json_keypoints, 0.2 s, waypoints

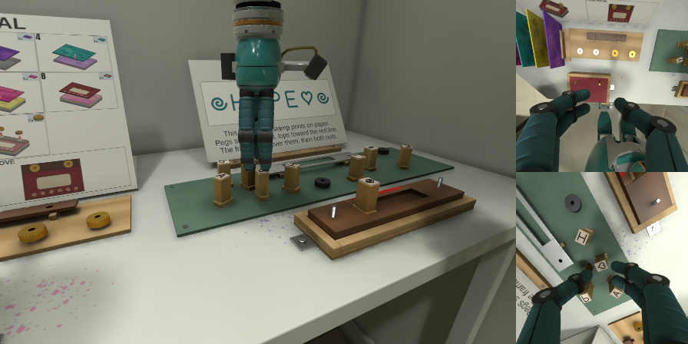R 499 -184 873, 1 0 -100, -88 48 -1, 26, tips 0 -22 146, 12 21 147, -12 21 147. L 436 137 1057, 0 0 -100, 0 -100 0, 34, tips 0 26 145, 12 -25 146, -12 -25 146. Base. Camera 185 -39 989, 84 -39 -38, -42 -91 0
{"right": {"points": [497.6, -183.8, 993.1, 518.7, -195.0, 873.3, 478.3, -173.2, 872.9], "thumb": [0.0, -22.2, 145.7], "index": [11.5, 20.6, 146.6], "middle": [-11.5, 20.9, 146.7]}, "left": {"points": [435.6, 137.1, 1177.0, 435.6, 110.2, 1057.0, 435.5, 163.9, 1057.0], "thumb": [0.0, 26.2, 145.3], "index": [11.5, -24.6, 146.2], "middle": [-11.5, -24.6, 146.2]}, "base": [0.0, 0.0, 0.000]}

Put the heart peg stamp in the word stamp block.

{"right": {"points": [498.5, -185.1, 980.3, 518.7, -196.1, 860.4, 478.4, -174.1, 860.3], "thumb": [0.0, -22.5, 145.7], "index": [11.5, 20.4, 146.0], "middle": [-11.5, 20.2, 147.0]}, "left": {"points": [436.0, 136.9, 1176.8, 435.9, 109.7, 1056.8, 435.8, 164.0, 1056.8], "thumb": [0.0, 25.6, 145.3], "index": [11.5, -24.9, 146.3], "middle": [-11.5, -24.9, 146.3]}}
